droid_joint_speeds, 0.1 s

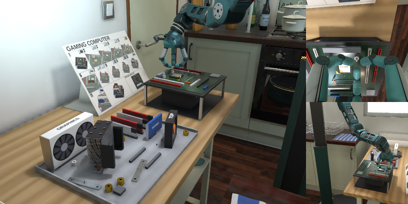R joints 67 35 56 40 -93 87, 335 -413 136, 0 0 -100, -89 -46 0, 19, tips 0 -18 137, 16 9 136, -15 9 136. Torso joints 824. Base. Camera 431 759 488, 0 -91 -41, -100 0 0

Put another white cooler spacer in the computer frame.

[0.05, -0.35, 1.05, 0.19, -0.55, -0.27, 0.82, 0.000, -0.049, -0.002, 0.050, 0.027, 0.001, -0.048, 0.034, 0.004, 0.000, 0.000, 0.000, 0.00]
